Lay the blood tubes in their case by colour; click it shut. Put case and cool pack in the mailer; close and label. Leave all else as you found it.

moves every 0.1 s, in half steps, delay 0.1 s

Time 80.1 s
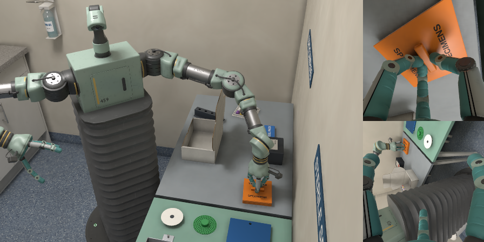C535 R371710502582557501446577534142t500418647i571541647m429541647e273670552 L565786535500600500482500402006t500519646i506495644m496495645e542691592

L500412502487478496500
L500394502481468497500
L502386500479458498500
L502388500480456499500
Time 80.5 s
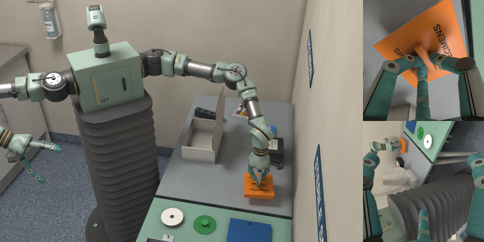C535 R371710502582557501446577534142t500418647i571541647m429541647e273670552 L565774535502600495491495401006t500519646i506495644m496495645e545683598

L500412500484460501500e509452541
L500436502490468500500e505466528
L498464502494480501500e502482512
Le500490500
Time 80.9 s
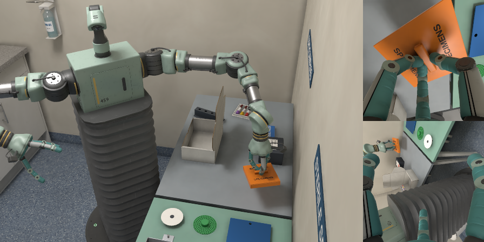C535 R371710502582557501446577534142t500418647i571541647m429541647e273670552 L565760534504599486512485402006t500519646i506495644m496495645e547675606

hold
hold
hold
hold
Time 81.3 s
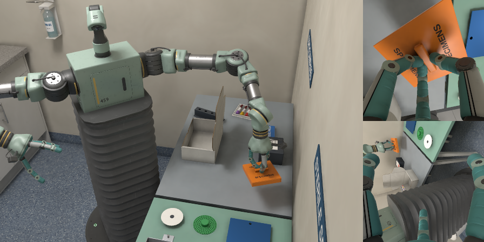C535 R371710502582557501446577534142t500418647i571541647m429541647e273670552 L565758534505599485516484403006t500519646i506495644m496495645e547674607

B499500501
B493504510
B482511527
B470519545
B460524559
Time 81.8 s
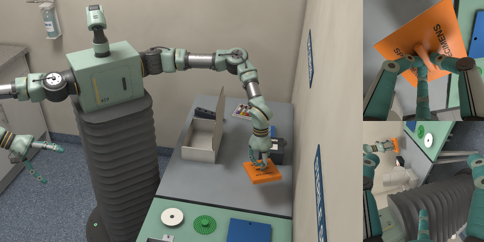C535 R374711503582557504445577533142t500418647i571541647m429541647e275670551 L567758540505599486519485403006t500519646i506495644m496495645e547674615

B455527565
B456526564
B463522554
B474516540
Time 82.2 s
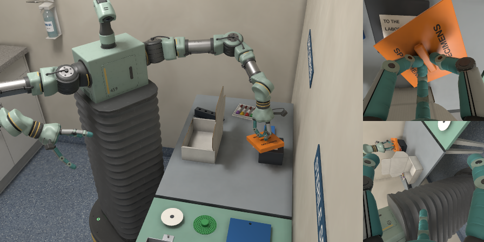C535 R395709523580558517440577522142t500418647i571541647m429541647e289670550 L579758593507599486536484408006t500519646i506495644m496495645e546674660

B487508521
B493506513
Lt500478488m523517479 B489512522
B478524541
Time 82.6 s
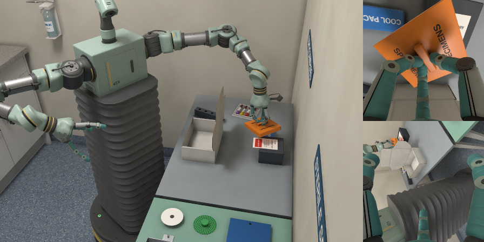C535 R403710529578557524438577518142t500418647i571541647m429541647e295670549 L580757614509599487543484411006t500519646i506495644m496495645e543674678

B469534557
B463539564
B463539565
B468533556
